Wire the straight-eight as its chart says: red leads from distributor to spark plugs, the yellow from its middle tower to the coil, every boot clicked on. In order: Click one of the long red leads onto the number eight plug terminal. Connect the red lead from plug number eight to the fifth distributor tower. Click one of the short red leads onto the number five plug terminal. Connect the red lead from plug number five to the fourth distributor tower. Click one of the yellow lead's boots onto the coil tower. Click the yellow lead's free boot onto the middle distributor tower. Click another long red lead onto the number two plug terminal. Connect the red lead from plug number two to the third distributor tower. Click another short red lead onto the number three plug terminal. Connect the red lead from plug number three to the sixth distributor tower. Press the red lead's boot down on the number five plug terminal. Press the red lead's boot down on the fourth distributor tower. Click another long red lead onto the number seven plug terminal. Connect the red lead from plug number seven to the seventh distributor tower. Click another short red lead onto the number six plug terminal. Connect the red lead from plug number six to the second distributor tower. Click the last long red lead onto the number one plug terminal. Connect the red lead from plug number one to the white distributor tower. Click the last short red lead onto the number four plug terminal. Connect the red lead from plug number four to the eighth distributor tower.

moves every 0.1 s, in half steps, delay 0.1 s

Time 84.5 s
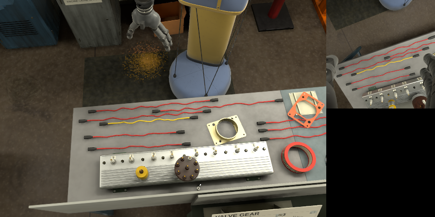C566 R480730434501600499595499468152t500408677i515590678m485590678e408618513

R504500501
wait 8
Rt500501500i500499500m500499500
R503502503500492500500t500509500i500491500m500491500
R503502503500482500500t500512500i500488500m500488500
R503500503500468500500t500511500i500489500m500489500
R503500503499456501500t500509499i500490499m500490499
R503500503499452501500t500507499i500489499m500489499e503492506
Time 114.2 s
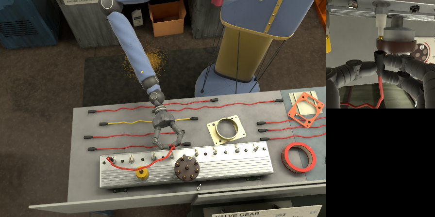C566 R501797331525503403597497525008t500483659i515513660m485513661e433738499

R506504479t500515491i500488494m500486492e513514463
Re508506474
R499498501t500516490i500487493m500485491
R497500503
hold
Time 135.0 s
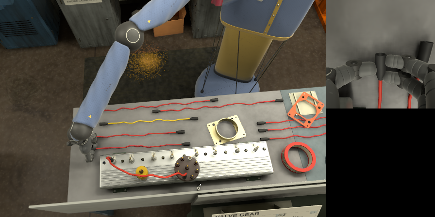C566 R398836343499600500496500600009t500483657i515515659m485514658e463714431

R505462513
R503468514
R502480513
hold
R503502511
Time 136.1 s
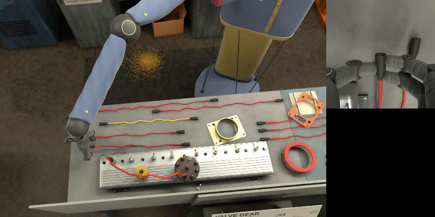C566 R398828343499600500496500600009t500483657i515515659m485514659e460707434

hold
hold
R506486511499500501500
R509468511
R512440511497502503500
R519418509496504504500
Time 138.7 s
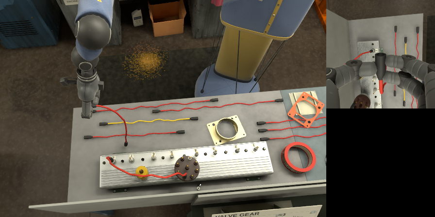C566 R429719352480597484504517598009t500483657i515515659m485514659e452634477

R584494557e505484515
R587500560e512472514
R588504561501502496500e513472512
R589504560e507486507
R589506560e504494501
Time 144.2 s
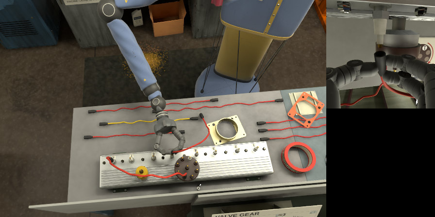C566 R503799326525500403597496525007t500485656i515515660m485514660e435731483

hold
hold
R499502501500500494500
R497504503501500490500
R497504503503500489500
R496504502503500489500
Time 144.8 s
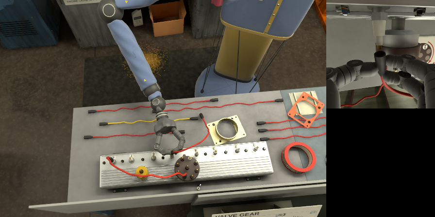C566 R502800326525499403597492525007t500485656i515515660m485514660e435732483

R496504502503500489500
R497506503503500491500
R499512504501500496500
R499518504
R499524504e512516476
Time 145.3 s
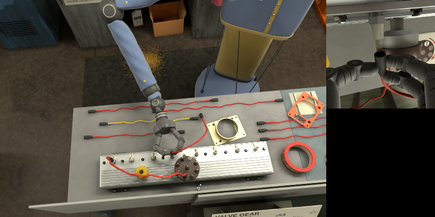C566 R502801326525499403596483524007t500485656i515515660m485514660e436734484

R499532504
R499540504
R499548507
R499554507
R499560507
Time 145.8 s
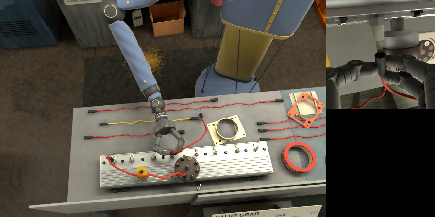C566 R502801326525498403596484525007t500485656i515516660m485515660e436734482

Ri500478487m500479488
R499542507
Rt500521486i500482490
hold
hold
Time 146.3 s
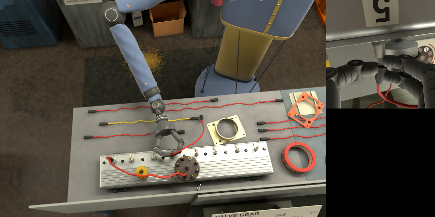C566 R502808326525500403595483524005t500485658i515511658m485516660e437737482

R500502503t500517488i500486492m500482490
R500496503t500507496i500494497m500493497
R499490501t500499500i500501500m500501500
R499486501t500498500i500502500m500502500
Rt500497500i500503500m500503500
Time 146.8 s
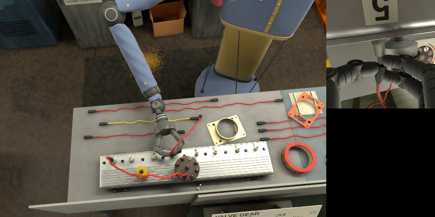C566 R502807326525500403596483524006t500485658i515512659m485516661e437737482

Rt500496500i500503500m500504500
R500498503499502501500t500495499i500507500m500505499
R500500503500504503500t500495500i500506501
R500500503500504503500t500497500m500501499e509506479
R500500503499506504500t500499501m500499500e509506479
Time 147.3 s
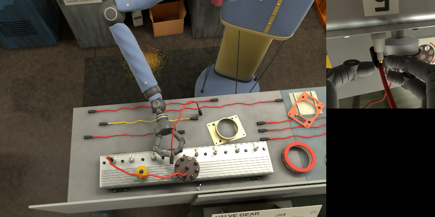C566 R502806326523499403596484523017t500479658i515517659m485521660e437736482

R501500501499506504500
R500502503499506504500t500501500
R500500503499506504500
R500500503500506506500
R500500503502506504500
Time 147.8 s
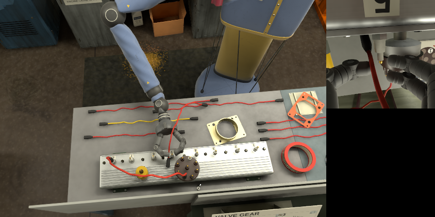C566 R502806326518500402598489518020t500478658i515520660m485521660e437737481

R500500503499506504500
R500500503499506504500
R500500503499506504500
R500500503499506504500
R500502503499506504500
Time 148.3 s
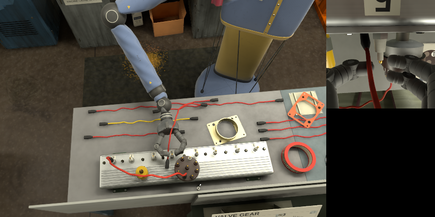C566 R502806326512500401599493512020t500478658i515520660m485521660e438738480

R499500501499506504500
hold
R500500503499502501500
hold
R500500503500502500500
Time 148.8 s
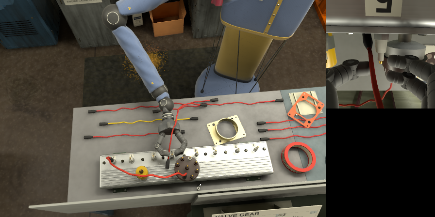C566 R502806326508500400600496508020t500478658i515520660m485521660e439740480

hold
hold
Rt500504500i500496500m500496500
Rt500505500m500495500
Ri500495500
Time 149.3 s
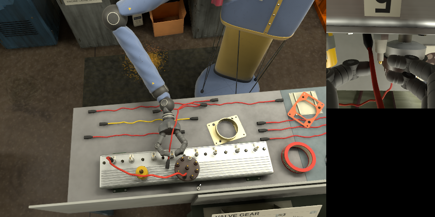C566 R502806326508500400600496508019t500479658i515520660m485520660e439740479

Rt500503500i500495500m500495500
Rt500503500i500495500m500495500
Rt500503500i500495500m500495500
Rt500504500i500499500m500495500
Rt500504500i500501500m500495500
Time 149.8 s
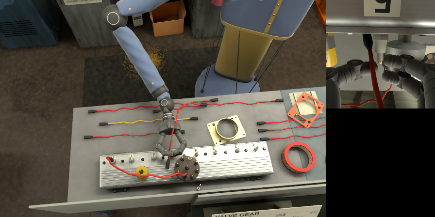C566 R502806326508500400600496508006t500485658i515513660m485513660e439740479

Rt500504500m500495500
Rt500504500
R499498501t500499500i500499500m500500499
R499486504501500501500t500506495i500493496m500495496
R499474507504500504500t500511492i500488494m500491494e496476493
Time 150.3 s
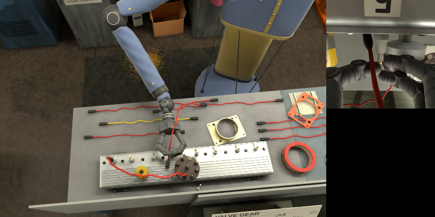C566 R502806326508500400600496508000t500489659i515514660m485507660e439740479

R497464511506498505500t500510494i500490495m500492496
R492460517507496507500t500508495i500492496m500493496
R481462534513488507500t500511494i500491496m500489495
R470466552520480505500t500513492i500490495m500487494
R461470565523474505500t500515490i500488493m500486492e465410580
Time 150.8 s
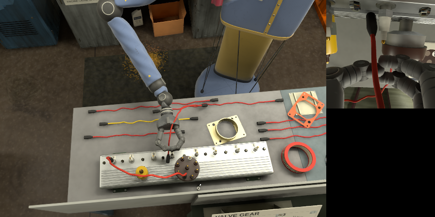C566 R500797330511507401599501511000t500495655i515505656m485504657e433729487

R457474569524470506500t500517488i500486492m500485491e472412579
R458480562526470511500t500514491i500489494m500488493
R460488553527472515500t500508495i500494497m500492496
R462496544529474519500t500512492i500491495m500487493e493458543
R461502538530476523500t500517487i500487491m500483489e498468520
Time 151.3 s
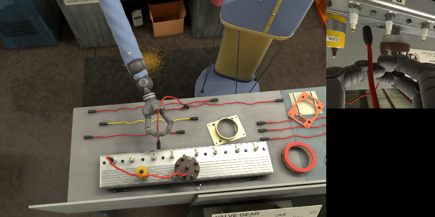C566 R491791346533530410593504535000t500496655i515504657m485503658e426707511

R463506534530476526500i500486491m500483489
R463506531530474526500t500517487
R463508531529472525500m500483490
R464506529530470523500
R463506528530470520500
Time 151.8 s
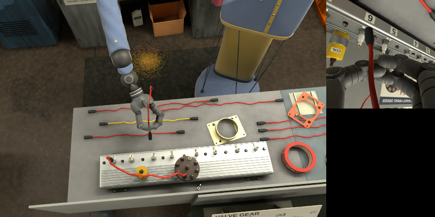C566 R481794355541559430581512558000t500497655i515504657m485503658e426697516

R464506529529468519500i500486492e511466428
R465508531527466518500e512470423
R467508529527466515500t500517487
R465510531525466518500i500486491
R465512531520466522500m500483489e519476413
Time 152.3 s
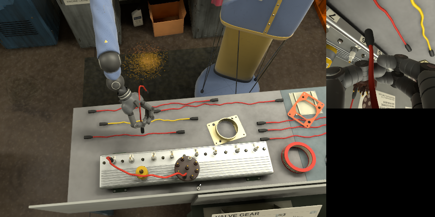C566 R472797364546580461558507581000t500497655i515503657m485502658e428688504

R467516538515468525500e515490432
R469522542511470529500e511498447
R467526543507470534500
R467528543508470535500e511492453
R467528543508468535500e513502449
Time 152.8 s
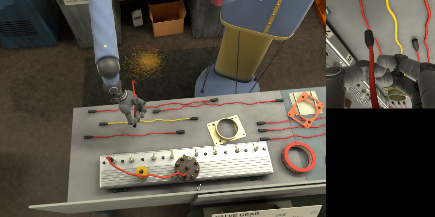C566 R463802374533593482530508595000t500497655i515503657m485502658e430684496

R470528543509468534500
R471528542511470532500
R471524539512470528500
R477520530512476522500
R485514522508486515500
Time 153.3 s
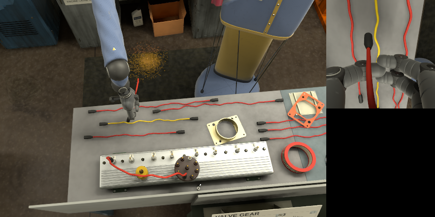C566 R455809385509599495502505600000t500497655i515503657m485502658e431681491

R492508512503492508500
hold
R499500504501500501500
hold
hold
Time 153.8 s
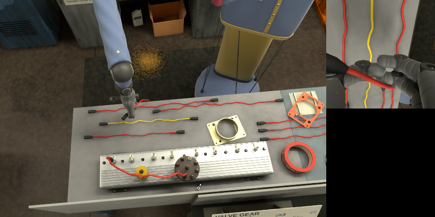C566 R452811389500600500492500600000t500497655i515503657m485502658e432680488

hold
R499500501
hold
hold
hold
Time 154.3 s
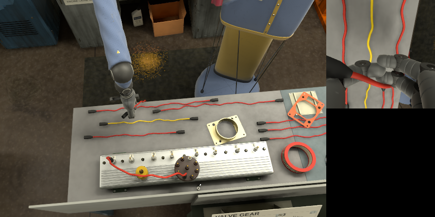C566 R452811388500600500492500600000t500497655i515503657m485502658e432680488

hold
hold
hold
hold
hold
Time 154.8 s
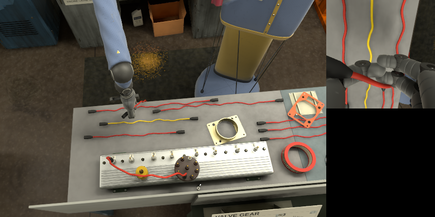C566 R452811388500600500492500600000t500497655i515503657m485502658e432680488

hold
hold
hold
hold
hold
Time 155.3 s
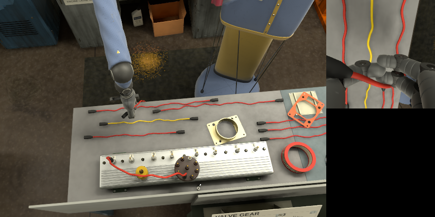C566 R452811388500600500492500600000t500497655i515503657m485502658e432680488

hold
hold
hold
hold
hold
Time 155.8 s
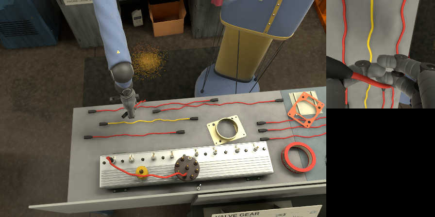C566 R452811388500600500492500600000t500497655i515503657m485502658e432680488

hold
hold
hold
hold
hold
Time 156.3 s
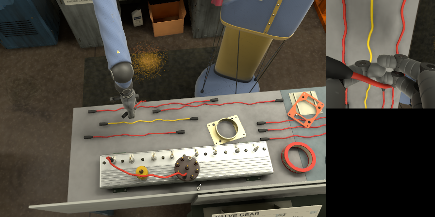C566 R452811388500600500492500600000t500497655i515503657m485502658e432680488

hold
hold
hold
hold
hold
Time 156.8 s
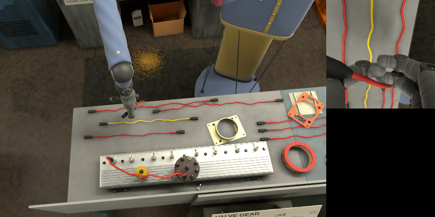C566 R452811388500600500492500600000t500497655i515503657m485502658e432680488

hold
hold
hold
hold
hold
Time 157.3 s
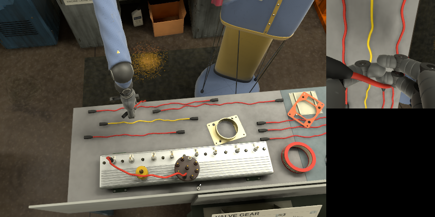C566 R452811388500600500492500600000t500497655i515503657m485502658e432680488

hold
hold
hold
hold
hold
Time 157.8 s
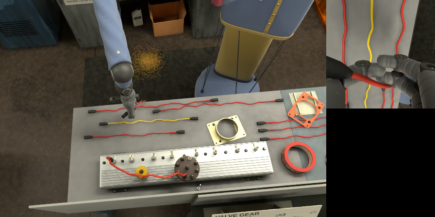C566 R452811388500600500492500600000t500497655i515503657m485502658e432680488

hold
hold
hold
hold
hold
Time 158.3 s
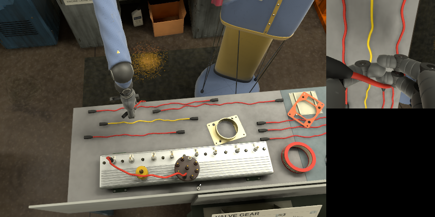C566 R452811388500600500492500600000t500497655i515503657m485502658e432680488

hold
hold
hold
hold
hold
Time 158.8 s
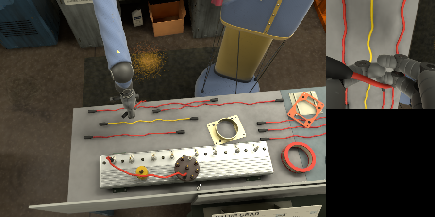C566 R452811388500600500492500600000t500497655i515503657m485502658e432680488

hold
hold
hold
hold
hold
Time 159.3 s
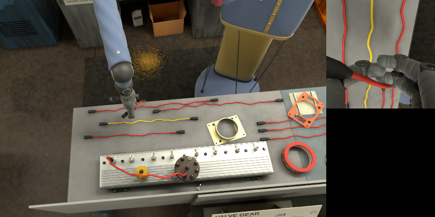C566 R452811388500600500492500600000t500497655i515503657m485502658e432680488

hold
hold
hold
hold
hold
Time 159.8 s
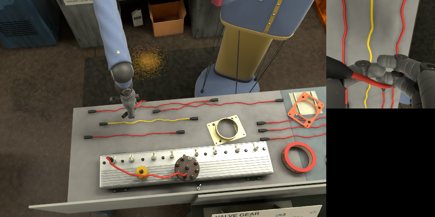C566 R452811388500600500492500600000t500497655i515503657m485502658e432680488

hold
hold
hold
hold
hold
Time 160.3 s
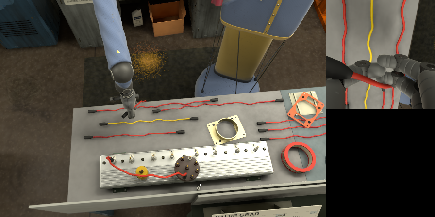C566 R452811388500600500492500600000t500497655i515503657m485502658e432680488

hold
hold
R500502503498510496500
R500502503496520493500
R499504501494526489500
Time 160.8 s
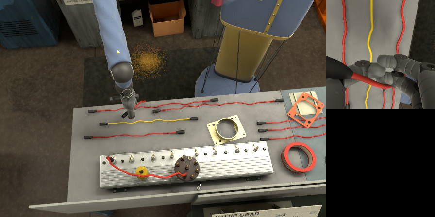C566 R452811388501600500495500600000t500497655i515503657m485502658e432680488

R499504501495530487500
R500504500497534486500
R499502499495534485500
R499504501495534485500e497516506
R499504499497532486500
